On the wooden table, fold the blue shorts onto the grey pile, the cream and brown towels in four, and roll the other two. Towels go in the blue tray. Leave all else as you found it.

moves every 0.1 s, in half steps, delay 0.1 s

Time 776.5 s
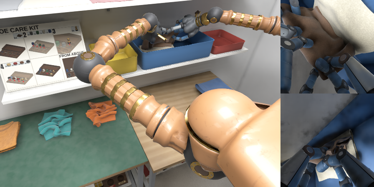C539 R557612543436554554521580444010t500493676i479500641m496522680r438500679e696581458 L518612529508556582520580444009t500499671i562501679m499470680r521500641e460582380

R503496494
R501496496
hold
hold
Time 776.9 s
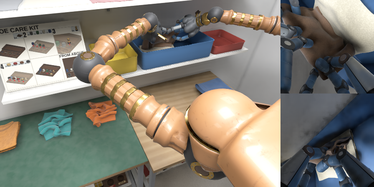C539 R557611542436554554521580444010t500493676i479500641m496522680r438500679e696581458 L519611528508556582520580443009t500499671i562501679m499471680r521500641e460581380

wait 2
R504500487497500500500 L503500486499498499500
R507504479494500500500 L506504477496500499500
R509504475496500499500 L509504475494500497500
R507504476494500497500 L507504476494500497500
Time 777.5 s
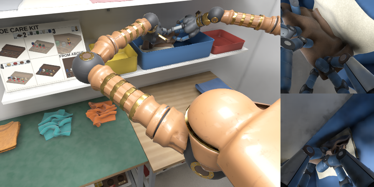C539 R558612540436556553521579442010t500493676i479500641m497522680r438500679e697581458 L519612526508557581521579442009t500499672i562501679m499471680r521500641e459581379

R507504476494500497500 L509504477494500497500
R507506479494500497500 L507506479493500498500e503496503
R507512485492500497500 L506512483490500496500e504496504
R506516489486498497500m503485493 L503516489489500494500
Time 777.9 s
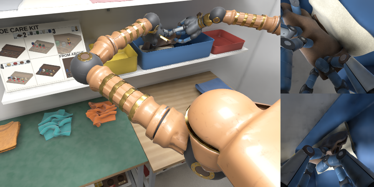C539 R559614536437559550522576439010t500493676i479500641m497523680r438500679e699580457 L521614521509561579522576439009t500499672i562501679m500471680r521500641e458581378

R504520493484498496500e484506507 L503518492486502494500
R504520493484500496500e482500507 L503518492486502494500
R504520490486500497500m503485493 L503518492486500494500
R504518490487498496500 L504518490486500494500
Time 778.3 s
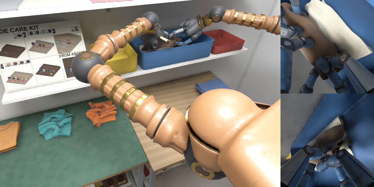C539 R560619534438566543525568431010t500494676i479500641m497523681r438500679e698580457 L522618520513568572525568431010t500500672i562501679m500471680r521500641e459581379

R504518490485498493500 L504518490485500493500
R503516492482500493500 L502518493482500493500
R502516493480500494500m502485493 L502518493482500493500
R503518494483500494500 L502518493482500493500e518502521
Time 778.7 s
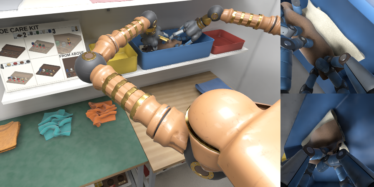C539 R561623532441573534528558424010t500495675i479500641m498524681r438500679e695582459 L523623518516576563528558424010t500500672i562501679m500471680r521500642e461582382

R503518494483500494500 L502518493482500493500e518504521
R503516492483500494500 L502514493483500494500
R502508493489500494500m502485493 L503508494
L500502497497500500500
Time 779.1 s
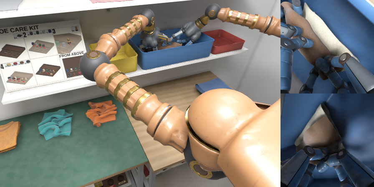C539 R562628531444580523530546416010t500496674i479500641m498525682r438500679e690583460 L524628517521582553531545416010t500500673i562501679m501471680r521500642e464583386

hold
hold
Lt500513506m499506499
R501500499 Lt500509500
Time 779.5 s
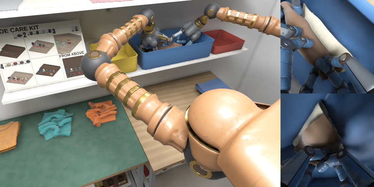C539 R562628530445581522531544416010t500497674i479500641m498526682r438500679e689583461 L524628517521583551531544416010t500501673i562501679m501471680r521500642e464583386

Lt500509500
Lt500510500
Lt500510500
Lt500511500
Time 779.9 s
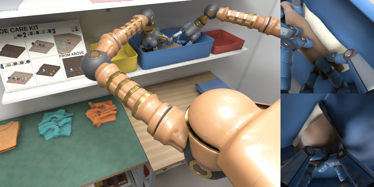C539 R562628531445581522531544416010t500497674i479500641m498526682r438500679e689583461 L524628517521583551531544416019t500513674i562501679m501474680r521500642e464583386

Lt500512501
Lt500515503
Lt500517503
Lt500517503
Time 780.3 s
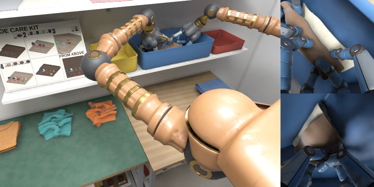C539 R562628531445581522531544416010t500497674i479500641m498526682r438500679e689583461 L524628517521583551531544416034t500529676i563501679m501475679r521500642e464583386

Lt500518502
Lt500518501
Lt500514501
Lt500508500
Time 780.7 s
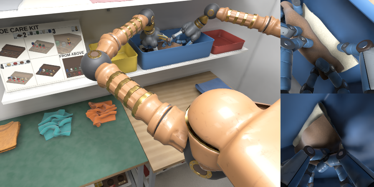C539 R562628531445581522531544416010t500497674i479500641m498526682r438500679e689583461 L524628517521583551531544416057t500551679i563501679m501475679r521500642e464583386

L500500497
L499500499
L499500499
hold
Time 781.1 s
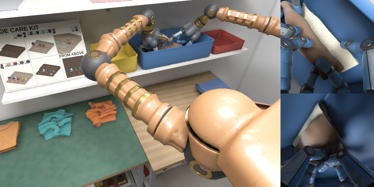C539 R562628531445581522531544416010t500497674i479500641m498526682r438500679e689583461 L523628517521583551531544416065t500559679i563501679m501475679r521500642e464583386

hold
Rt500493502m502507500
Rt500486505
Rm502507500
Rm501507499
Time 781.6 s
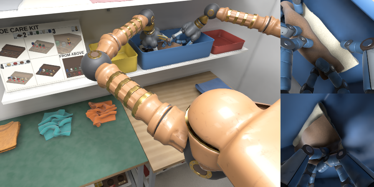C539 R562628531445581522531544416021t500491676i479500641m499531682r438500679e689583461 L523629517521583551531544416065t500559679i563501679m501475679r521500642e464583386

Rm500507499
Rm500507499
Rm500507499
Rm500507499
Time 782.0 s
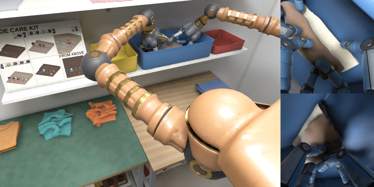C539 R562628531445581522531544416036t500483679i479500642m500539681r438500679e689583461 L523629517521583551531544416064t500559679i563501679m501476679r521500642e464583386

Rm500507499
Rm500507499
Rm500508499
Rm500509499
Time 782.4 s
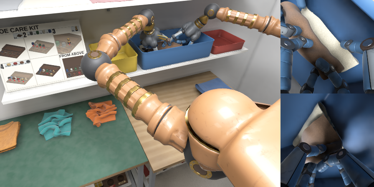C539 R562628531445581522531544416044t500483679i479500642m500547679r438500679e689583461 L523629517521583551531544416064t500559679i563501679m501476679r521500642e464583386

Rm500510500
Rm500508500
R499500499
R500500500
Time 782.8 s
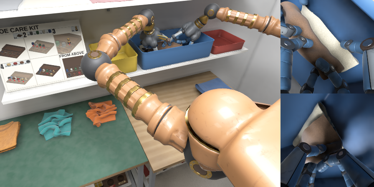C539 R562628531445581522531544416054t500483679i479500642m500557679r438500679e689583461 L523629517521583551531544416064t500559679i563501679m501476679r521500642e464583386

hold
hold
R500498497
hold
R499494499503500503500 L500494500503500500500
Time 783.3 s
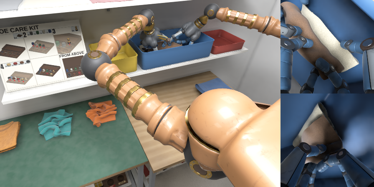C539 R562629531445581522531544416057t500483679i479500642m500559679r438500679e689584461 L523629517521583551531544416064t500559679i563501679m501476679r521500642e464583386

R497486503507500504500e496500501 L501486507510500499500
R496480507510498507500 L501480513514502500500
R496478507510498507500 L500478511517502500500
R497480506510500507500 L501480510517500500500
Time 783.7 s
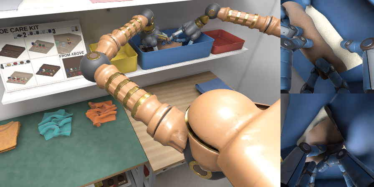C539 R561626533442578526530549418057t500483679i480500642m500559679r438500679e690583460 L523625520521579557530551419064t500559679i563500679m500476679r521500642e464584385

R496480501511500506500 L501480504516500502500
R497480500513498507500 L503480503514502500500
R499480499513498507500e509502497 L501480501514502500500e493500493
R501482499511500506500 L500480500513500502500m500501500e496500496
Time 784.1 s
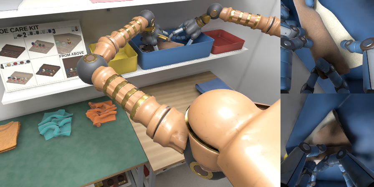C539 R560621534438572532528558423057t500483679i480500642m500559679r438500679e693584460 L524621522521572566529560425064t500559679i563500679m500477679r521500642e462585383

R500480494513500504500 L501478496511498500500e496502496
R500482494513500504500 L503482494511498500500
R500482494510500504500 L502482493510500502500
R500480494510500504500 L500480494510500502500
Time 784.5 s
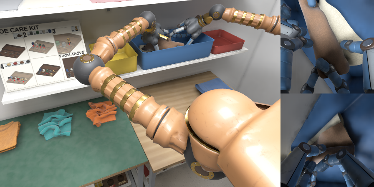C539 R560617534436567538526565429057t500483679i480500642m500559679r438500679e697582458 L524617522520566572529566431063t500559679i563500679m500477679r521500642e460584380

R500480492510500504500 L500480492508498500500
R502480490510500504500 L500480489508498500500
R500480489508500503500 L502480490507498502500
R502478490508502503500 L502480490506498500500
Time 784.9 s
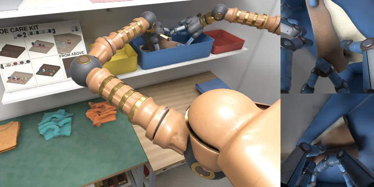C539 R560613533434562543524571434057t500483679i480500642m500559679r438500679e700581457 L524613520519562576529571436063t500559679i563500679m500477679r521500642e458583378

R502478490508502503500e504488496 L500480489506498500500
R502478490507502502500 L499480487506498500500
R500478489507502502500 L502478487506496500500e499490496
R500482492506502500500 L502484490
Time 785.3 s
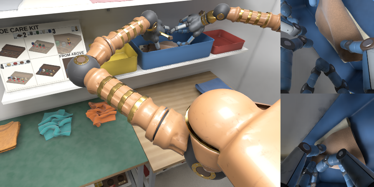C539 R560608531434558547522575438057t500483679i480500642m500559679r438500679e702578455 L524609519517559579531573439063t500559679i563500679m500477679r521500642e456582375

R503492494503500500500
R500498497 L500500497
hold
R500498497
